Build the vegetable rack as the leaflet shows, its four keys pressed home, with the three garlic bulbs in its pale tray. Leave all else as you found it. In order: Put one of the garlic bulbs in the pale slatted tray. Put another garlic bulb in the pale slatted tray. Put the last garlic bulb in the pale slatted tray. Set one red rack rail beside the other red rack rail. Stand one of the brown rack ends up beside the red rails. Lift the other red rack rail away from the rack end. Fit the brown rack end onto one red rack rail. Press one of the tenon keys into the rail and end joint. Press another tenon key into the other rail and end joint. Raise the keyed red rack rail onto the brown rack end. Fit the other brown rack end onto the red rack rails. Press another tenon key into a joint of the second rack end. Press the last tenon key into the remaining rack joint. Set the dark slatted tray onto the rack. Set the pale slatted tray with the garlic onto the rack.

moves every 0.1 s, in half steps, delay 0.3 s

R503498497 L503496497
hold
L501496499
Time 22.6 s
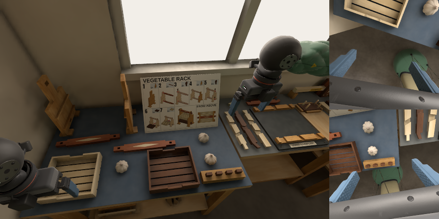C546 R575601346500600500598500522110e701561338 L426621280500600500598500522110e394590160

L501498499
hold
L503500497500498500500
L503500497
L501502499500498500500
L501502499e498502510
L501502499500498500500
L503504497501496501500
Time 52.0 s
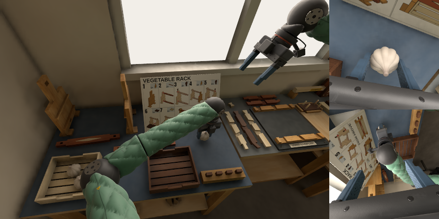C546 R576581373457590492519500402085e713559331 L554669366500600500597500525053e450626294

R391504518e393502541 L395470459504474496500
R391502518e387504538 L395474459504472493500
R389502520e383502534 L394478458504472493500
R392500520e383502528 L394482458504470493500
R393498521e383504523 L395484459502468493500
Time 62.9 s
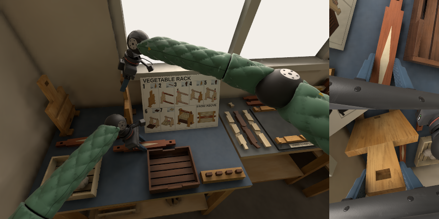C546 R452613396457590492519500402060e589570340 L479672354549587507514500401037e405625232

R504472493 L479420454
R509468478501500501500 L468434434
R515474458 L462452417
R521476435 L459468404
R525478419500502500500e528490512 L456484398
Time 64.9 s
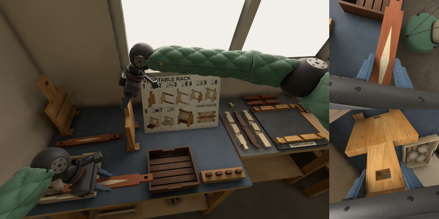C546 R459613369457590494513500401060e608564346 L453650300549587507514500401037e391586175

L444494548
L428494560
L421496567
L418498573e503546569
L424496580e505546581
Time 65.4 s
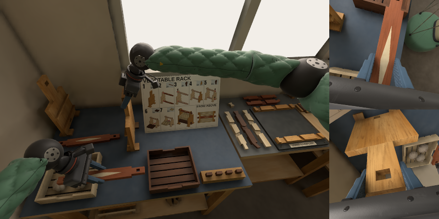C546 R459613369457590494513500401060e608564346 L443649308549587507514500401037e391590179

L434492587
L442494593501500501500
L447496601
L455506601
L465518597
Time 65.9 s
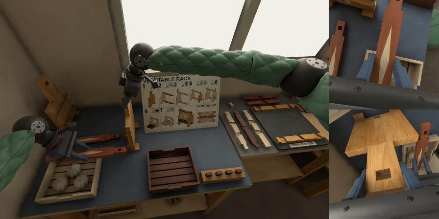C546 R459613369457590494513500401060e608564346 L420649333550586507514500401037e393603202

L481532584e533536604
L497546569
L513558554
L526568539
L529558522
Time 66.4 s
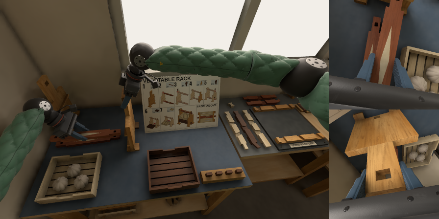C546 R459613369457590494513500401060e608564346 L412657357550586507514500401037e399612227

L525540509
L513516502
hold
L503496497
hold
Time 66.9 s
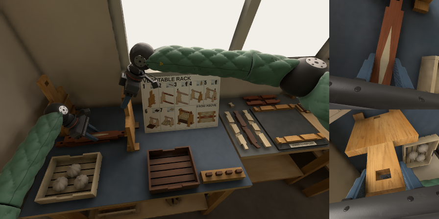C546 R459613369457590494513500401060e608564346 L417670364549587507514500401037e403619233

hold
hold
L507494502
L511494503500502500500
L516496502
L518496499
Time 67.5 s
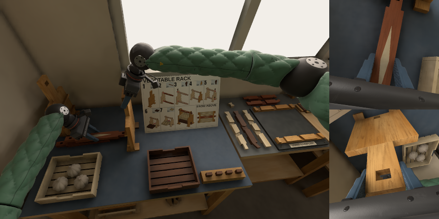C546 R459613369457590494513500401060e608564346 L418671364549587507514500401037e403619233

L523496501
L527494502
L537494504e511506523
L542494504e511506523
L541494502
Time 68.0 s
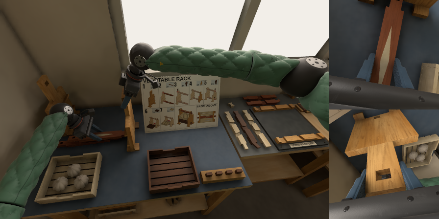C546 R459613369457590494513500401060e608564346 L423671365549587507513500401037e403620234

L534496501
L524496502
L518496502
L511496500
hold
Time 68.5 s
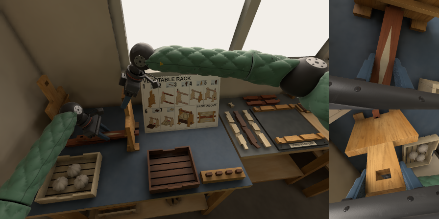C546 R459613369457590494513500401060e608564346 L432671366549587507513500401037e404620235

hold
L503496497500500500515
hold
hold
hold
L499486499
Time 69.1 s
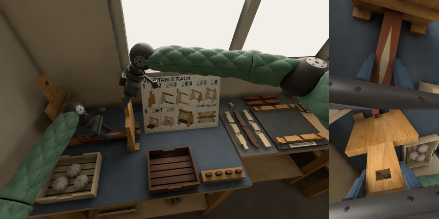C546 R459613369457590494513500401060e608564346 L433671366549587506513500401050e404621235

L494468497
L489458497
L485460495
L473470492
L455480490
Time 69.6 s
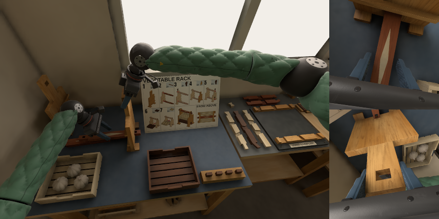C546 R459613369457590494513500401060e608564346 L432667366549587506513500401052e404620235

L434492483503498500500e497494500
L417504477503496500500e496494493
L409510476500494500510e500498500
L418512484499494501500
L435514490499496501500
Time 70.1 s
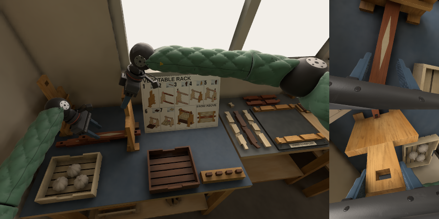C546 R459613369457590494513500401060e608564346 L416663362549587508514501401052e401616231

L459512495
L480506497500498500500
L494500497
hold
hold
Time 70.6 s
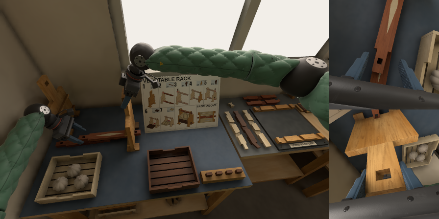C546 R459613369457590494513500401060e608564346 L401667360550586509518500402062e401615230

L507506502
L513518502499500501500
L518528502
L521530502
L518526502
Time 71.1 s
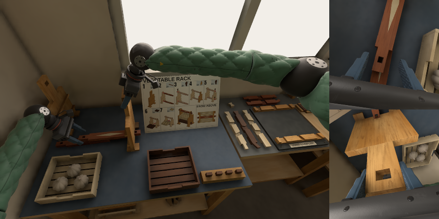C546 R459613369457590494513500401060e608564346 L401669360549587509518500402062e401616230

L514518500
hold
L504498499
L501496499501500501460
L501496499501500501460
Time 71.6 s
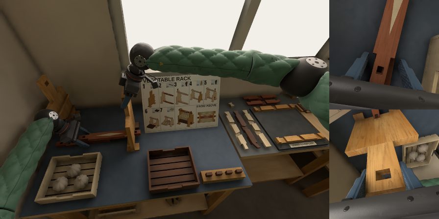C546 R459613369457590494513500401060e608564346 L405676361549587508518499402062e403620231

L501496499500500500460
L503496497500500500460
L503496497500500500463
hold
L501492499
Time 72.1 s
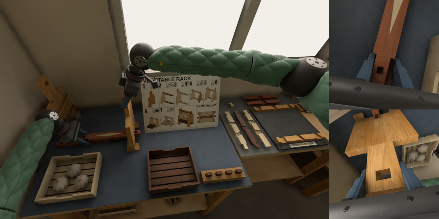C546 R459613369457590494513500401060e608564346 L405676361549587509518500402037e402620231

L501478499
L501458499
L504436499e501482516
L507416499e500478520
L508396500e501476521
R499504496502502496490 L514376503
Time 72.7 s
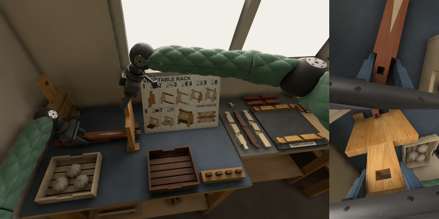C546 R459613369457590494513500401060e608564346 L405673361548587508518500402037e402618231

R493514493502502496490 L517362506
R487524493502500496490 L521362505506508489500
L528362506507510487500
L538368508e509476541
R493510496503500497460 L535386508502506490500e510472543
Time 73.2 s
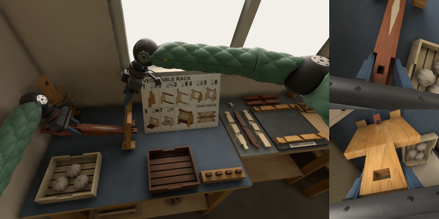C546 R461609370454589494513500401059e612563347 L403651360544590507520498402038e399609231

R503496500503500500460 L523432503e510486534
R504494499500500500460
R504494499500502500460
R503496497500500500478
hold
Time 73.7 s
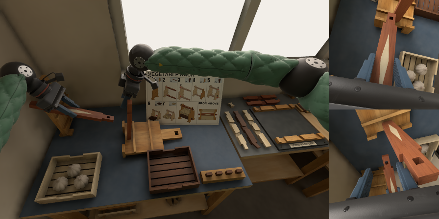C546 R458613369457590495514501401033e608564346 L409621362549587507515500401037e399601235

hold
hold
hold
R503496497
hold
hold
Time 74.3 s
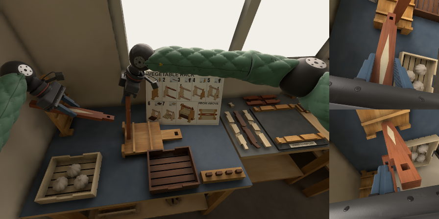C546 R459613369457590494513500401000e608564346 L409622362549587507515500401037e399601235

R504494499 L506498500
R514482506 L512506513
R524470513 L520518530
R543472517 L534532550
R560486514 L544544566500502500500
R570494513 L548552576
R570498510 L548556579
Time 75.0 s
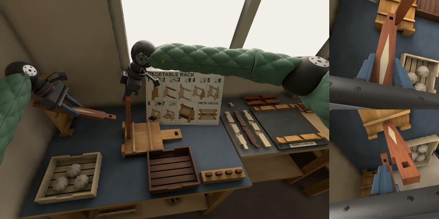C546 R462610371457590494513500401000e613562347 L412625367549587507514499401037e402604241

R564502506 L545556576
R561510503499500501500 L542558570503500500500e556520588
R565532499 L537558562e555518578
R572554498499498501500 L527552549501500501500e552518566
R577568493 L519544529e543520551
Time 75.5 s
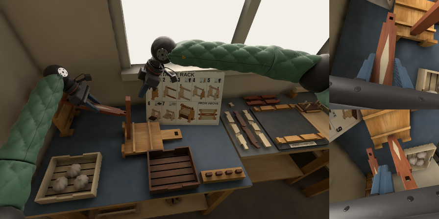C546 R479610374456590494513500401000e630563351 L424641388550586506513499401037e414610261

R579576491499498501540 L510536510e529516533
R575576489498498504540 L500530500
R575574489498498507540 L497528497
R576570496495498515540 L494526497
R578570501495498524540e592586487 L490526496
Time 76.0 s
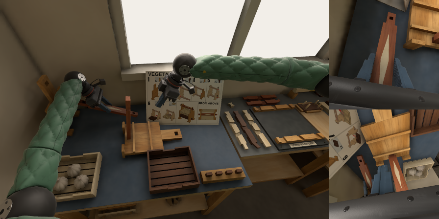C546 R499628374455589493515500401000e651574352 L429655398550587506513500401037e419614268

R578574503497498525535 L489528497
R569576503498498521500 L489530497
R559578501498500516500 L489532497
R547574500498500513500 L492534497
R528560498 L493530498
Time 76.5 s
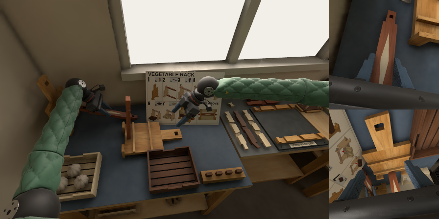C546 R517646373442581490516500401085e673590349 L427662397551586506513499401037e420617268

R513542496500500506500 L494528497
R504516499 L497522497
R504504499 L500520497
L500516497e521500525
L500514497
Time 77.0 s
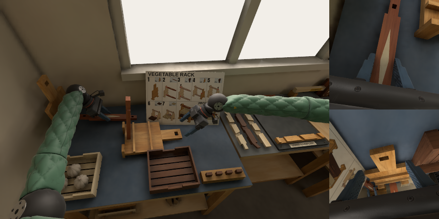C546 R528665374434574489516500401085e685606344 L424672397551586506513500401038e422621268

L501506499
hold
hold
hold
hold
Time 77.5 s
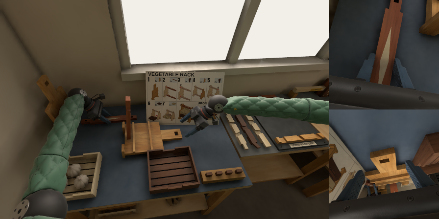C546 R528665374433574489516500401085e685605344 L424676397551586506513500401037e423621269

hold
R500496500
hold
hold
hold
L503496497500500500500
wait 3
L503494497
hold
hold
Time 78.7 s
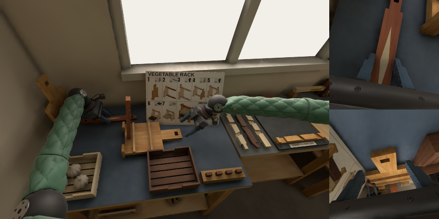C546 R527665374434574489516500401085e685605344 L424676397551586506513500401037e422621268

L503494497
L503494497500500500521
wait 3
R500500497 L501494499
R492510494 L496478498500500503500
R483520494500498500500 L493464496
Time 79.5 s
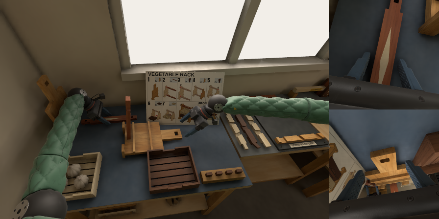C546 R527664374433574489516500401085e685605344 L424675397551586506513499401058e422621268

R479524492 L493462493501500501500
R476526492 L496466482
R473526492 L502470459
R478524494 L506476436
R482520492 L505476412e458504430
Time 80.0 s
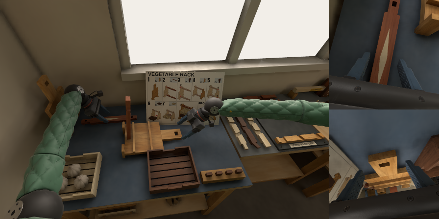C546 R522670373434574488518500402085e680609344 L422669395550587506513500401058e420618266

R487514495 L505472398500500500504e453498415
R494504497 L504470391e454494411
L506472393
L501470391
R503498500500500500460 L497470392500502500500
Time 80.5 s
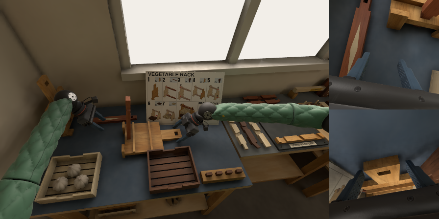C546 R518676372434574488517500402085e675612345 L423663375549587507513501401060e408618247

R501498499500500500460 L493470394
R501498499500500500460 L490468394e474466417
R501498499500500500460 L487466396e477458417
R501496499500500500490 L487464396
R501496499500500500490 L493468402
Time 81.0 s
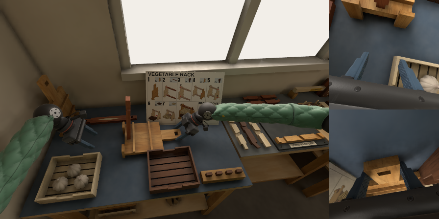C546 R518676372434574488517500402060e675612345 L422656346548587507513501401062e397612217

R501496499500500500490 L499472412
L506478434
L508484454
L506492478
R501494499
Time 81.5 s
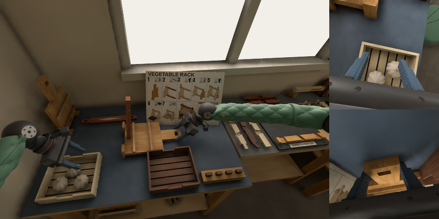C546 R518676372434574489517500401060e675612345 L420648319548587507512501401062e391596188

R501482499
R499466499
R497454497
R496452496
R492446497
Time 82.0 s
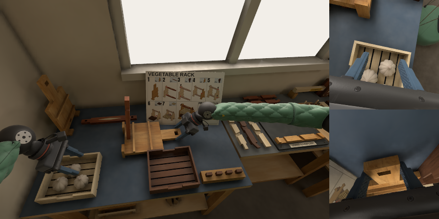C546 R517673372435575489517500401060e674610346 L420647316549587506512500401062e391594185

R489440497e483480508
R486434497498498504490
R480426497498500504490
R472422494498500504490
R465414495500500506490
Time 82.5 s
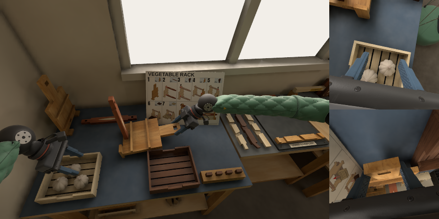C546 R515661372435575489517500401060e673604347 L420647316549587506512500401062e391594185

R459414492500500506490
R452416490500500506490
R448422489e442468511
R444426487e438470510
R438428487e430478508
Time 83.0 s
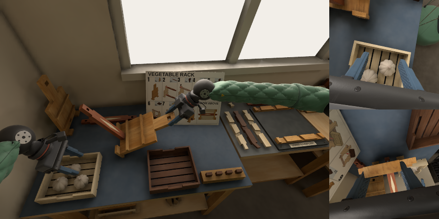C546 R504638370435575488517500402059e664592350 L420647316549587506512500401062e391594185

R435434487
R432442484
R428448485499500501500
R424450484500500500500
R423456482500500500500
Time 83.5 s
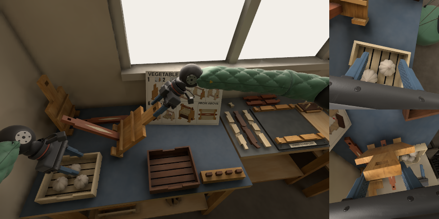C546 R486621367435575489517500401059e648581352 L420647316549587506512500401062e391594186

R420460482500500497500
R420468482502500493500
R424476484502498490500
R427480484502500490500
R435486484503500489500
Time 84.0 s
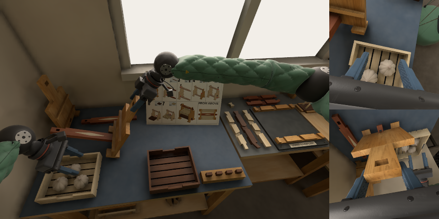C546 R464611363440579490517500401059e623572350 L420647316549587506512500401062e391594186

R445492486503500489500
R455498490502500490500
R462502492502500490500
R468506492502500490490
R472508494500500492490
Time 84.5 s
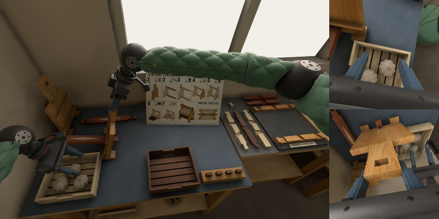C546 R447608360451587491517500401058e600565344 L420647316549587506512500401062e391594186

R475510494502500493490
R479512495500500494500
R490512496500500497500
hold
hold
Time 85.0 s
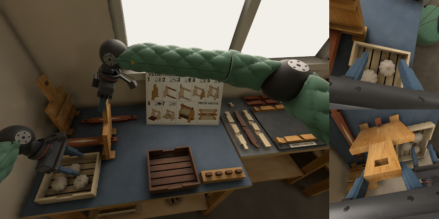C546 R439607359460591493517500402060e588562339 L420647316549587506512500401062e391594186

hold
hold
R501512499
hold
hold
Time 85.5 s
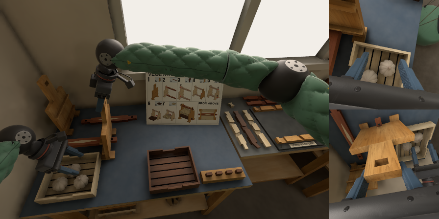C546 R438607359460592493517500401060e585561337 L420647316549587506512500401062e391594186

hold
R504504499
R504496496500500500500 L501496501
R510490499502500496500 L501496518
R517482500502502493500 L502496540
R524478508502504493500 L508498567
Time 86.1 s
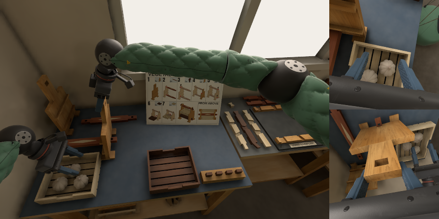C546 R438607359461592493517500401060e585561337 L420648317549587506512500401062e391594186

R529478511503504494500 L516498587
R539482518502502496500 L530498598e520558616
R545480518502502496500 L539500599e525552617
R549484520500502497500 L543502600500498500500e531548620
R550488521 L543504600e537544623
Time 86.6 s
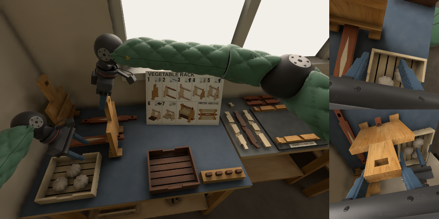C546 R444605361468595495515500401060e587557337 L423648336549587506512500401062e393605206

R552494523500500500500 L536508601500500500500e542538620
R549494520 L527514601e547532619
R541496517e510510507 L513522604
R531500512501500499500e504510502 L497528602
R518504505e487510498 L476534594
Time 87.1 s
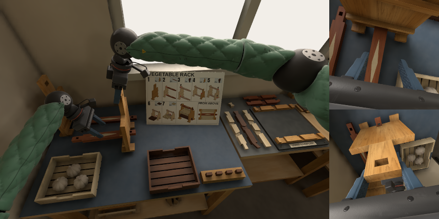C546 R457604368471596496514500401060e598555342 L432651364550587505512499401062e402614235

R510510499500500497500e477520497 L461540587
R506510497e473524498 L450540572
R503508497500500500500 L449538557
L459532536
L475524521
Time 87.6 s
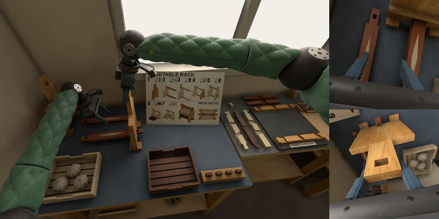C546 R461607370473596496514500401060e600555342 L426660388550586505512499401062e413617256

L487512507
hold
hold
hold
L510506499
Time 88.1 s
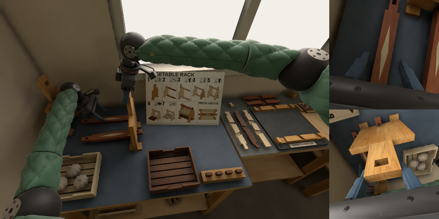C546 R461608370473596496514500401060e601555343 L418667396550587505512499401062e421617269

L516516499501498501500
L520524500
L520528500
L520526500
L516518499
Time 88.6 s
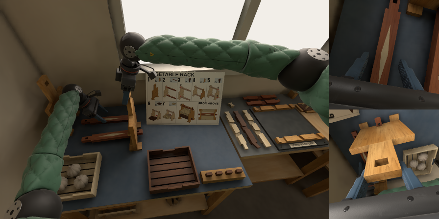C546 R461608370473596496514500401060e601556343 L420671396549587506513500401062e421619268

L510506499
L504498499500500500460
L503494497500500500460
L503494497500500500460
L503496497500500500462
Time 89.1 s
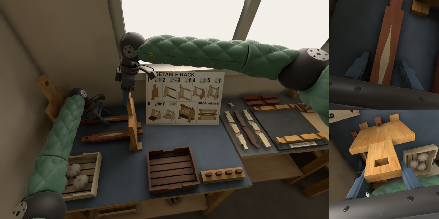C546 R461608370473596496514500401060e600555343 L423676397549587506513500401054e422622268

L501492499
L501474499
L504452499
L508428500e508474523
L511410500e506466524
L514390500e506460527
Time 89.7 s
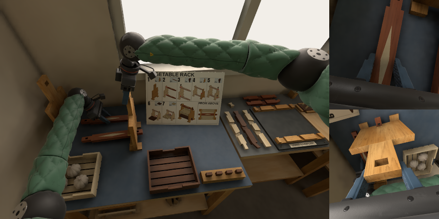C546 R461608370473596496514500401060e600555343 L423674397549587506513500401037e422621268

L516382502e509458530
L513376502e511456529
L507376496e509454530
L497378489e508454526
L486380483e507454521
